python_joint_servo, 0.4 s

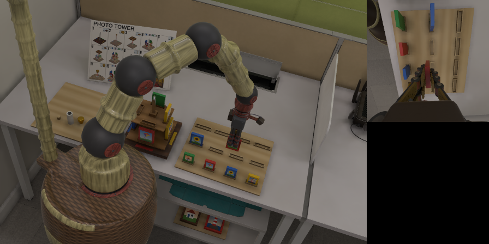R joints 22 28 40 79 0 32 -126, 583 -220 128, 0 -1 -100, 96 26 0, 11. Torso joints 311. Base. Camera -556 -586 1454, 60 33 -73, 56 -82 9
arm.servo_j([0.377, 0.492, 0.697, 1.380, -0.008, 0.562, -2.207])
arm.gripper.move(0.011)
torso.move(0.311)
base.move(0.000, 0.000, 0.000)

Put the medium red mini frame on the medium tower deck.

arm.servo_j([0.279, 0.215, 0.766, 1.663, 0.004, 0.507, -2.135])
arm.gripper.move(0.000)
